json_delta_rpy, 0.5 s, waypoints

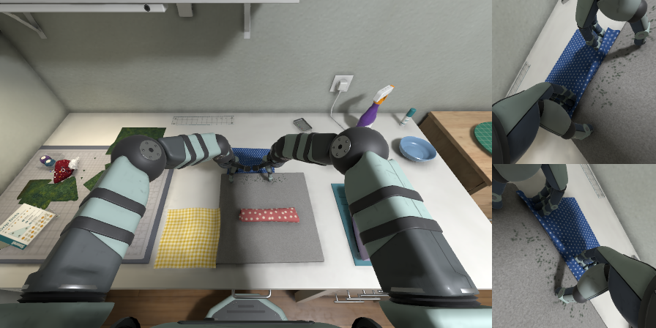R 604 -87 139, -23 -4 -97, 95 19 -23, 50, tips 13 10 104, 18 71 105, 3 73 105, -11 71 103. L 598 51 140, -24 3 -97, -95 19 24, 52, tips 13 -9 104, 18 -73 105, 3 -73 105, -11 -71 102. Base. Head 0 52. Camera 131 0 816, 61 0 -79, 0 -100 0

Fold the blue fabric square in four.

{"right": {"position": {"x": 2.2, "y": 1.7, "z": -2.0}, "rotation": {"roll": 0.9, "pitch": 3.9, "yaw": -0.1}, "grip": 0.46, "thumb": {"thumb_x": -0.1, "thumb_y": 5.3, "thumb_z": 0.0}, "index": {"index_x": -0.1, "index_y": -8.1, "index_z": -0.1}, "middle": {"middle_x": 0.0, "middle_y": -8.0, "middle_z": 0.0}, "ring": {"ring_x": 0.0, "ring_y": -7.8, "ring_z": 0.0}}, "left": {"position": {"x": 2.5, "y": -0.9, "z": -0.8}, "rotation": {"roll": -0.4, "pitch": 4.1, "yaw": 0.1}, "grip": 0.46, "thumb": {"thumb_x": -0.2, "thumb_y": -5.8, "thumb_z": 0.0}, "index": {"index_x": -0.1, "index_y": 8.9, "index_z": -0.1}, "middle": {"middle_x": 0.0, "middle_y": 9.4, "middle_z": 0.0}, "ring": {"ring_x": 0.2, "ring_y": 6.4, "ring_z": 0.0}}, "base": {"forward": 0.0, "left": -0.1, "turn_left": 0.0}}
